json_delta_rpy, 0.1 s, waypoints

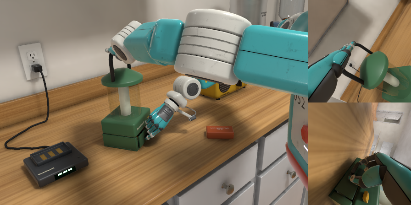R 373 -212 24, 66 -15 -74, 22 97 0, 15, tips 10 14 82, 10 47 83, 4 30 42, -6 27 37, -15 28 33. L 416 -201 215, 19 -45 -87, -34 80 -49, 22, tips 37 -69 49, 18 -99 58, 2 -102 65, -11 -95 64, -26 -80 58. Camera 280 430 390, 11 -92 -39, -99 -9 -7

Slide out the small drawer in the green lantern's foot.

{"right": {"position": {"x": -8.4, "y": 3.2, "z": 0.0}, "rotation": {"roll": 0.1, "pitch": 0.0, "yaw": -0.2}, "grip": 0.01, "thumb": {"thumb_x": 1.7, "thumb_y": 28.6, "thumb_z": -11.9}, "index": {"index_x": 4.7, "index_y": -27.0, "index_z": -12.4}, "middle": {"middle_x": 0.0, "middle_y": 0.0, "middle_z": -0.1}, "ring": {"ring_x": -0.1, "ring_y": -0.4, "ring_z": 0.4}, "little": {"little_x": 0.4, "little_y": -0.9, "little_z": 0.7}}, "left": {"position": {"x": -0.1, "y": -0.1, "z": -8.0}, "rotation": {"roll": 0.6, "pitch": 0.2, "yaw": 0.1}, "grip": 0.12, "thumb": {"thumb_x": 0.7, "thumb_y": 0.4, "thumb_z": 0.8}, "index": {"index_x": -0.8, "index_y": 5.1, "index_z": 6.8}, "middle": {"middle_x": 1.1, "middle_y": 2.6, "middle_z": 3.8}, "ring": {"ring_x": -1.0, "ring_y": -1.0, "ring_z": 0.0}, "little": {"little_x": 0.1, "little_y": -1.1, "little_z": -1.8}}}
